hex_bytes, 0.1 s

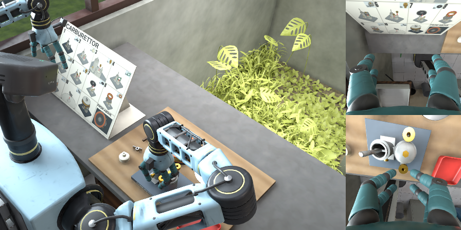R -4 933 701, 0 100 0, 82 0 -58, 27, tips 19 -22 131, 19 21 131, -19 22 131, -19 -22 131. L -393 779 1077, 0 100 0, 73 0 -69, 112, tips 19 66 131, 19 -66 131, -19 -66 131, -19 66 131. Base. Camera 1054, 3 69 72, 100 -4 0

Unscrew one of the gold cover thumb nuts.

8007FB8387FD7FF7E6C2E800800800800800800800800800800800800800800800800800800000800800800800800800800800800800800800800800800
